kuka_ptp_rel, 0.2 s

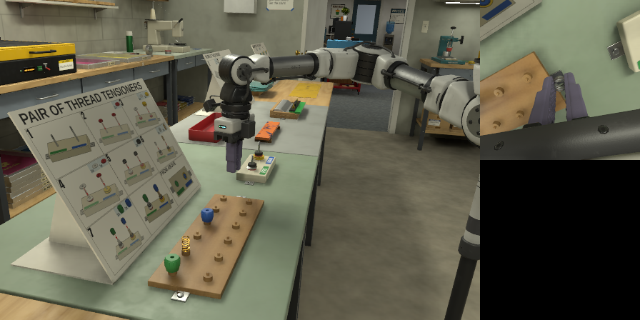R joints 72 101 -91 97 -80 87 -122, 726 -202 76, 1 0 -100, -54 -84 0, 13. Torso joints 563. Camera 781 711 399, -7 -94 -32, -100 7 3

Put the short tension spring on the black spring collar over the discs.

PTP_REL {A1 4.77, A2 0.41, A3 0.97, A4 -0.51, A5 0.55, A6 0.99, A7 -5.12}
GRIP(7.2)
